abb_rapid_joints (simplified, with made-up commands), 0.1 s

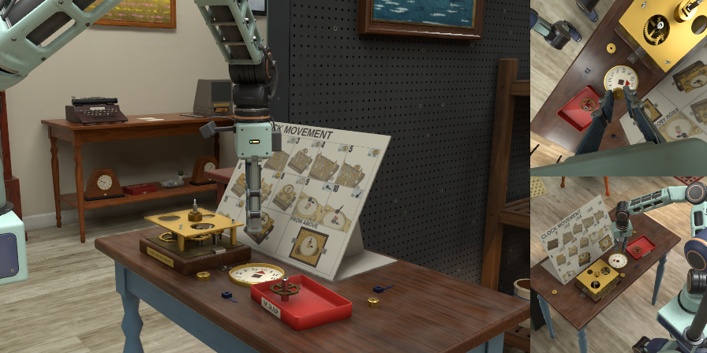R joints 44 51 62 106 -54 58 -110, 514 3 117, 2 0 -100, 47 88 1, 23. Torso joints 331. Base. Camera -32 -847 395, 55 81 -19, 83 -56 1
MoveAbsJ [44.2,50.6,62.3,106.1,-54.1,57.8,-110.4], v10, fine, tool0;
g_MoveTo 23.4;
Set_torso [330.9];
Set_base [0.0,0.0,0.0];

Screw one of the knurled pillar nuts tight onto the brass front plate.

MoveAbsJ [43.1,48.7,66.7,110.7,-53.6,58.4,-111.1], v400, fine, tool0;
g_MoveTo 18.6;
Set_base [-0.1,-0.1,0.0];
